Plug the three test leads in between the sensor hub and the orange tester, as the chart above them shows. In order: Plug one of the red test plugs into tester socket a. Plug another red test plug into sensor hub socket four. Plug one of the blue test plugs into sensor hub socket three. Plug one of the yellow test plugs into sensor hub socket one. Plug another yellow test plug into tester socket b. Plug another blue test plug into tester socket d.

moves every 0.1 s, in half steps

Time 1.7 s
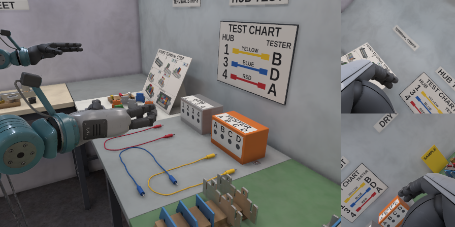C523 R476551374511510599599510488096t515488623i521606624m504606625e394567285 L413535475597498478478502403096t515512623i521394624m504394625e300552427

hold
Lm500502500
Li498500500m500519499
Li496500500m500544485
Li495500500m501555462
Lm502541456
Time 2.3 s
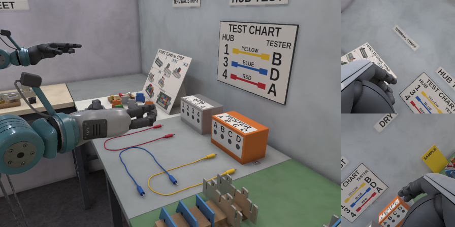C523 R476551374511510599599510488096t515488623i521606624m504606625e394567285 L413535475597498478478502403076t515512623i517395624m505447600e300552427

Li498500500m502518469
Lm501504487
Lm500501494
Lm500500495
B501501497
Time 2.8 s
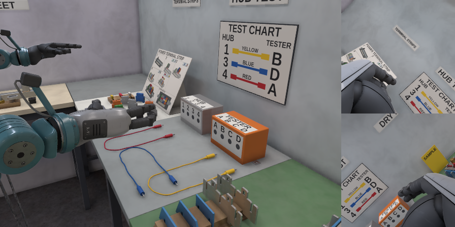C523 R476551374511510599599510488096t515488623i521606624m504606625e394567285 L413535475597498478478502403072t515512623i516395624m506456575e300552427

B503504489
B506509477
B509513466
B511516456
B514519447
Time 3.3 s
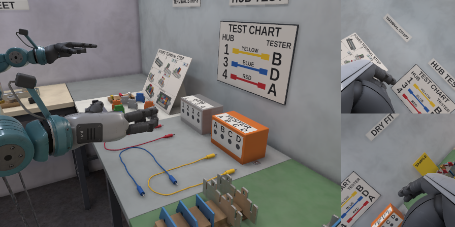C523 R478550368523510597597510476096t515488623i521606624m504606625e387567289 L428535477594498466466502406072t515512623i516395624m506456574e308552440

B516522439
B518525433
B519526429
B520527426
B520527424
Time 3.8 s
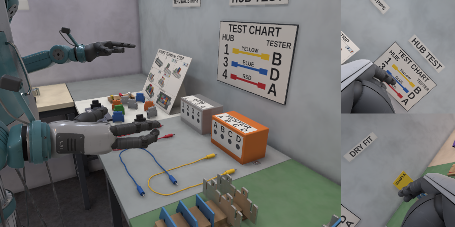C523 R481550355548510587586510451096t515488623i521606624m504606625e372567303 L462535474581498442442502419072t515512623i516395624m506456574e335552470

B520527425
B520526427
B519524431
B517522437
B514520444
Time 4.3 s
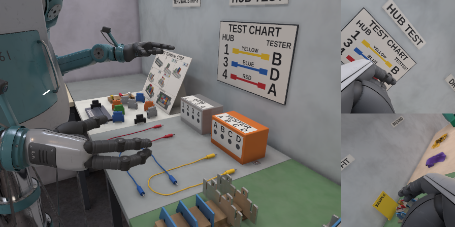C523 R480551344568510572572510431096t515488623i521606624m504606625e361567322 L491535463564498423423502436072t515512623i516395624m506456574e371552492

B512518453
B510514462
B507510472
B504506483
hold
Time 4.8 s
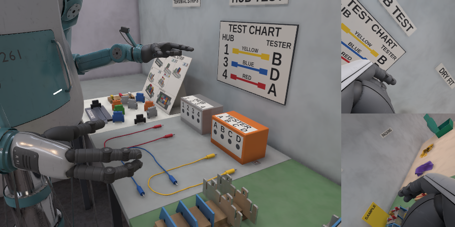C523 R479551337577510562562510422096t515488623i521606624m504606625e357567332 L505535454553498415415502447072t515512623i516395624m506456574e390552499

hold
hold
hold
hold
hold
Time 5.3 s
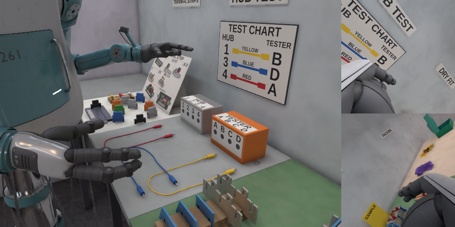C523 R478551337577510563562510422096t515488623i521606624m504606625e357567332 L505535454553498415416502447072t515512623i516395624m506456574e390552499

Le497510484
Le497520468
Le498526457
Le499530448
Le500532437
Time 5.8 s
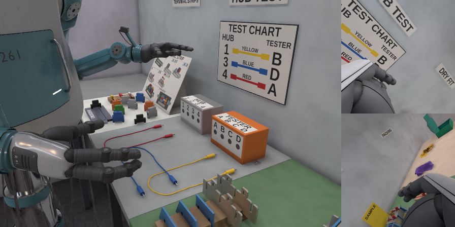C523 R478551337577510563562510422096t515488623i521606624m504606625e357567332 L505535454554498416416502446072t515512623i516395624m506456574e390557491

L498502501502502501500t500496501i500504501e503526447
L499508504505506503500t500490501i499509501e505506490
L500516508510510505500t500489501i500511501
L500526515517516509500t500487500i500513500
L499534517522520512500t500488500i500513500
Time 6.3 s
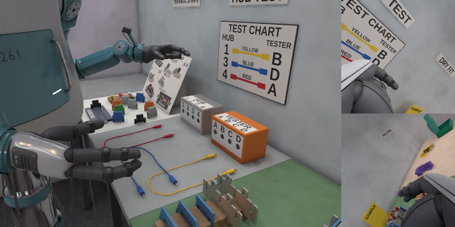C523 R478551337577510563562510422096t515488623i521606624m504606625e357567332 L504538456547507412412502453053t515500624i515407625m506456574e391557492

L499536519525522513500t500488500i500513500
L499536519526522511500t500486500i500513500
L499538519528522510500t500488500i500512500
L499540519528524508500t500490500i500505500
L499540519529524508500t500493500i500505500
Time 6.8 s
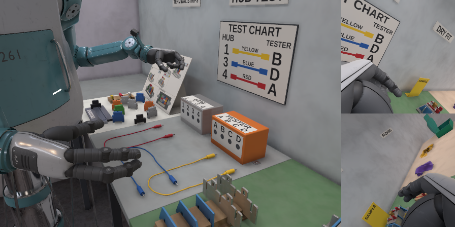C523 R478551337577510563562510422096t515488623i521606624m504606625e357567332 L503549460526533409404502473025t515482624i515426625m506456574e397547509

L499538519529524506500t500498500
L499538517529522506500t500501500i500501500
L501538516530522503500t500495499i500506499m500500499
L501540516530524503500t500499500i500501500m500500501
L499540517530524502500t500496500i500503500m500500501
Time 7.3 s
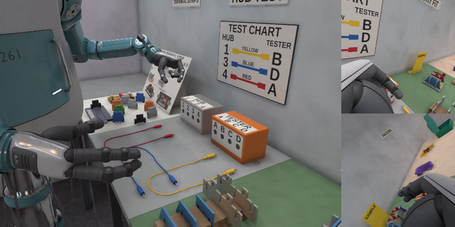C523 R478551337577510563562510422096t515488623i521606624m504606625e357567332 L502561465505557418400502495018t515477624i516431625m506456574e405540517

L498540515531524499500t501490498i501509498m500500498
L498538515531522499500t500501500i500499500m500499500
L498538515530522497500m500500501
L498540515529524498500t499506501m500500501
L498540515528524496500
